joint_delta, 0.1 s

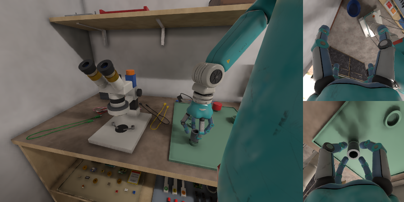R joints 67 102 -119 134 -122 42 24, 206 -446 65, 0 0 -100, -85 -52 0, 44, tips 0 -29 123, 29 0 123, 0 29 123, -29 0 123. L joints 99 76 -57 103 -60 116 -16, 374 302 486, -5 0 -100, 28 -96 -2, 126, tips 0 73 123, 73 0 123, 0 -73 123, -73 0 123. Torso joints 535. Base. Head -53 24. Camera 132 -74 343, 55 -73 -41, -80 -61 0

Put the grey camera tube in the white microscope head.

R493492499495489494510490t500504500i496500500m500496500r504500500 B500500500
